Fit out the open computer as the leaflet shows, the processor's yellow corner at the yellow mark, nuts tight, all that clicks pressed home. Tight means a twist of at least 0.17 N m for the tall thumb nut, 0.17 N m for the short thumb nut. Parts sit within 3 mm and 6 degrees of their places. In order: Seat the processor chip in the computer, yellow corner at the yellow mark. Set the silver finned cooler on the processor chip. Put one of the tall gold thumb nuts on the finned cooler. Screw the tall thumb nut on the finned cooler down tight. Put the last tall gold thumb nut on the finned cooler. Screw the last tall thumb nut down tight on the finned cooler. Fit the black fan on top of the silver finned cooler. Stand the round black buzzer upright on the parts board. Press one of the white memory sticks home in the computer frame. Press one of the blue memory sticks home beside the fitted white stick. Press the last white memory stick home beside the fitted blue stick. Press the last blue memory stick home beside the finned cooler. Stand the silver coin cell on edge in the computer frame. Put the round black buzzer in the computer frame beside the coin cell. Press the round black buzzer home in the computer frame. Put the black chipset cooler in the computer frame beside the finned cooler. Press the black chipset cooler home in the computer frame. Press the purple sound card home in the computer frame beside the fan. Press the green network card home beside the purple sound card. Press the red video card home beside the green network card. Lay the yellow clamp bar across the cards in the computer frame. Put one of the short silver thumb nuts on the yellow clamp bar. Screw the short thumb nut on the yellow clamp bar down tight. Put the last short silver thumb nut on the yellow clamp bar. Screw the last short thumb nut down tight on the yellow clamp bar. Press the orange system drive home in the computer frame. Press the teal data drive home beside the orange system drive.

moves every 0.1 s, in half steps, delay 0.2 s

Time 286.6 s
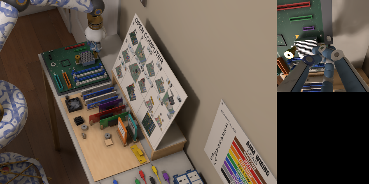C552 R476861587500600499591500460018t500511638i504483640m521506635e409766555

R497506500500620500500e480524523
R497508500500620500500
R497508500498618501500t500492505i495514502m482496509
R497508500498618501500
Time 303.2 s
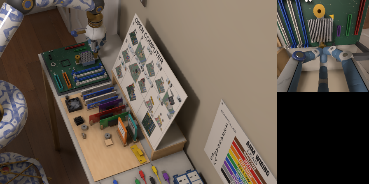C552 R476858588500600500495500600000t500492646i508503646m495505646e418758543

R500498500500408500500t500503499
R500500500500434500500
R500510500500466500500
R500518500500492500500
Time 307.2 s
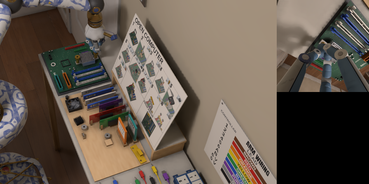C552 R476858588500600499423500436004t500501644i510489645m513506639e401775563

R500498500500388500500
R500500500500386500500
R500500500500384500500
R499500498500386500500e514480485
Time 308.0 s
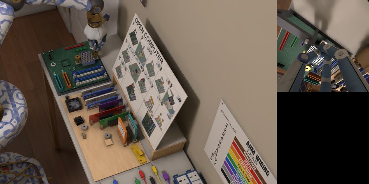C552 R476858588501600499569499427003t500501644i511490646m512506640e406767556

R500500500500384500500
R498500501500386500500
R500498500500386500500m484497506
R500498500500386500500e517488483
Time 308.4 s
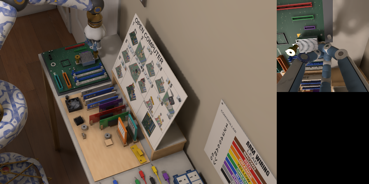C552 R476858587501600499600499503003t500500644i511490646m511506640e410763552

R500498500500384500500
R499500498498386501500
R502500499498386501500m485497507
R500500500500386500500t500496502
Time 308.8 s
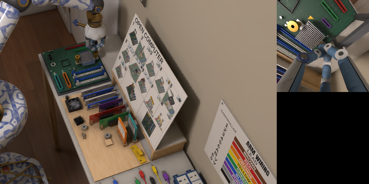C552 R476858587500600499564500577002t500500644i511491646m510506639e414760548

R500500500500384500500i493509501e517492483
R500498500500386500500t500497502i492509500m487496506
R500498500500386500500i492508500
R500500500500390500500
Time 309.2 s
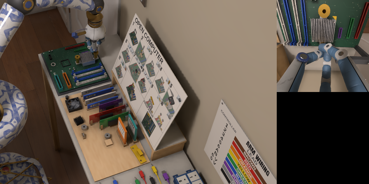C552 R476858587500600499484501599002t500499645i511491647m510506640e418759544

R500500500500408500500i492509500
R498500501500434500500
R498508501500464500500
R500516500500492500500
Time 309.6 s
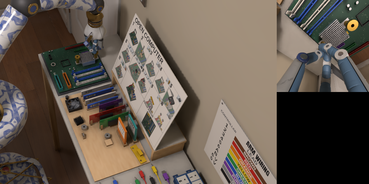C552 R476858587501600499426501567002t500499645i511491647m509507640e422758540

R502516499500522500500t500497501
R502516499500550500500i491509500e490510516
R502514499501582502500t500498501i491509500m488496505e484510522
R499514498501604502500t500498501i491508500m489496505
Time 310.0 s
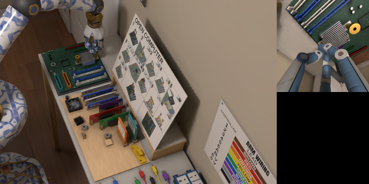C552 R476859587501600499434501575002t500499645i510490646m509506640e421758541

R499514498498614501500
R499514498498618501500
R499514498500618500500
R497514500500618500500m489496504
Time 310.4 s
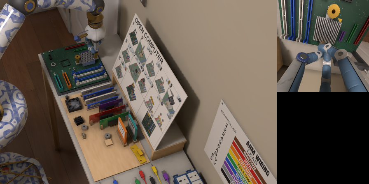C552 R477859587500600499507501600002t500499645i510490645m509506640e418760545

R497514500500618500500i492509500e477516528
R496514501500618500500e477518528
R496514501500616500500t500498501e478518524
R496514501500616500500i491508500e480518525
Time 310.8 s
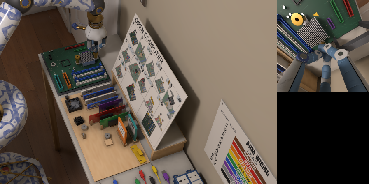C552 R477859587500600499580500560002t500499645i510490645m509506640e413762550

R497514503500618500500e480520525
R498514504500618500500t500498501e481522524
R498514504500618500500e480524523
R498514504499618498500m490497505e481524524
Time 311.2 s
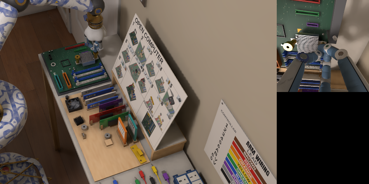C552 R476859587500600500598500480002t500499645i510490645m509507639e409765554

R498514504499616498500i492508500e483524523
R500514503500618500500e483526523
R500514503500618500500
R501514504498616501500
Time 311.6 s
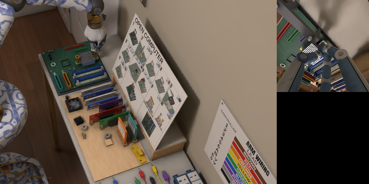C552 R476859587500600500550500414002t500500644i510490645m509507640e405769558

R501514504498618501500
R503514503499618498500i492508500
R501514502499618498500e486532520
R503514500498614501500e490534519
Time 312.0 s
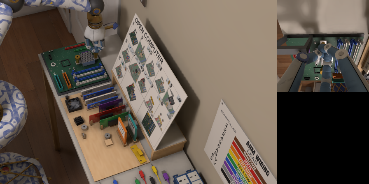C552 R476859587500600500469500405001t500500644i510490645m509507640e403773561

R503514500498594501500e495530515
R503514500498568501500
R503514500500538500500i493508501
R502514499500516500500m490497504
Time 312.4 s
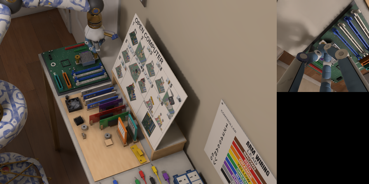C552 R476860588501600499416500445002t500500644i510490645m509507640e401777564

Rt500497501
hold
Ri493508500
R503510500t500498501
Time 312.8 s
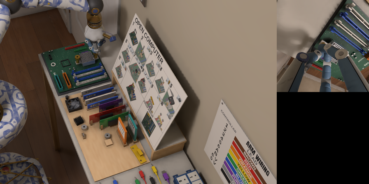C552 R476860588501600499413501450002t500500644i510490645m509507639e400777564

R503500500
R503492497498494501500m490498505
R502492499498474501500
R500494500501446502500
R500498500501416502500
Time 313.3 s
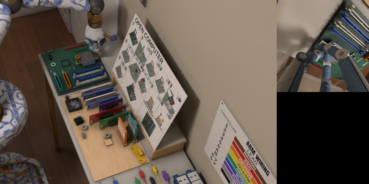C552 R476859587500600498418499443002t500499644i511491645m509507639e401776563

R500500500500396500500e506482489
R500500500500388500500
R500498500500386500500
R500498500500384500500e511480485
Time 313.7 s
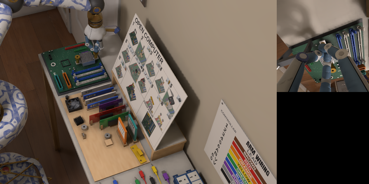C552 R476859587500600499474499403002t500499644i511491645m509507639e403773561

R499500498500384500500
R500500500501386502500
R500498500501386502500i491508499
R500498500500386500500e514482485
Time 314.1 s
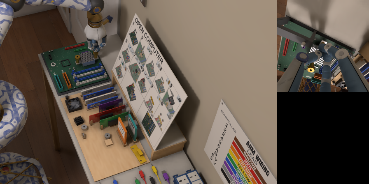C552 R476859587500600499555499417002t500499644i511491645m509507639e406768557

R499500498500384500500
R500500500500384500500
R500500500500386500500t500497500
R500498500500386500500e516488481
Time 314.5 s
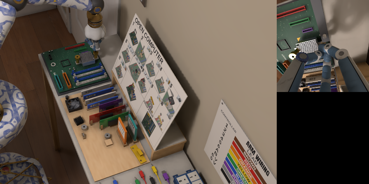C552 R476859587500600499599500487002t500499644i511491645m509507639e409764553

R500500500500386500500t500497501
R500500500500386500500
R500498500500386500500
R500498500500386500500m491499504e518490481
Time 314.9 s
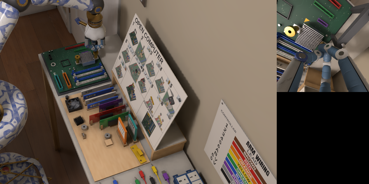C552 R476859587501600500576500565002t500499644i511491645m509507639e413761549

R500500500500386500500
R500500500498386501500
R500500500498384501500
R500500500500384500500
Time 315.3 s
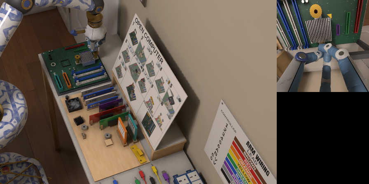C552 R476858587500600499502501600002t500499644i511491645m509507639e417759545

R500498500500392500500m491499505e515494484
R500498500500414500500
R498504501500440500500t500497501
R499512498500470500500
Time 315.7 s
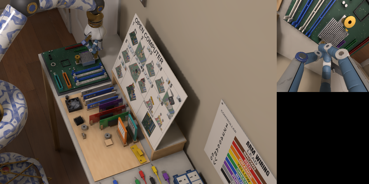C552 R476858588500600499432501573002t500499644i511491645m509507639e421758541

R499516498500498500500
R500514500500528500500i491508499
R500512500500556500500i491508500
R500512500500586500500t500496502m491500505
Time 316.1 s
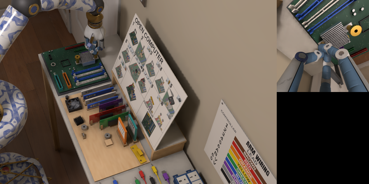C552 R476860587500600499428501569002t500499643i510490644m509507639e422759541

R499512498501608502500
R499512498501616502500e477512525
R499512498500618500500
R497512500500618500500
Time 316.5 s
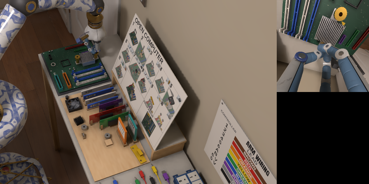C552 R476860587500600500490500600002t500499643i510490644m509507639e418760545

R497512500501618502500
R497514500501618502500
R497514500498616501500i492509501
R497514500498616501500e477520528
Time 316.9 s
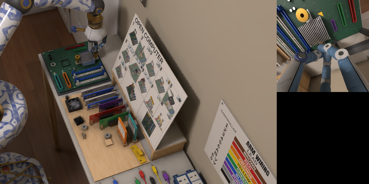C552 R477860587500600500569500573002t500499643i510490644m509507639e414762549

R496514501500618500500e475520529
R497514503500618500500i493509501e477520525
R497514503500616500500
R498514504499616498500m491501505
